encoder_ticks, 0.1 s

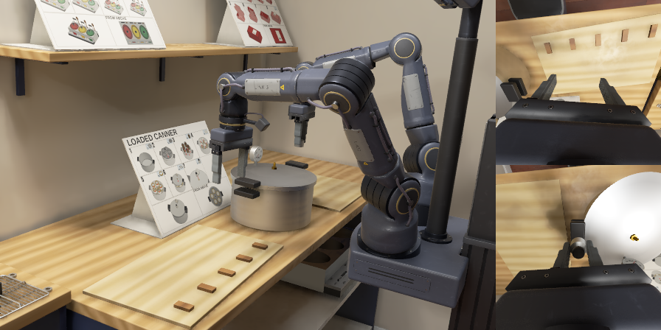R joints -36 24 -30 89 -8 72 10, 466 -170 237, 0 0 -100, -2 100 0, 31. L joints 59 22 66 92 -41 83 3, 432 342 232, 0 0 -100, 17 98 0, 84. Torso joints 537. Base. Camera -241 1505 613, 46 -85 -25, -87 -49 7
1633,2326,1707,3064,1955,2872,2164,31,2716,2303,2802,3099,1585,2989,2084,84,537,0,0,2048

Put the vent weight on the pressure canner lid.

1601,2381,1750,3021,1970,2885,2170,19,2717,2302,2803,3099,1585,2989,2084,84,537,0,0,2048
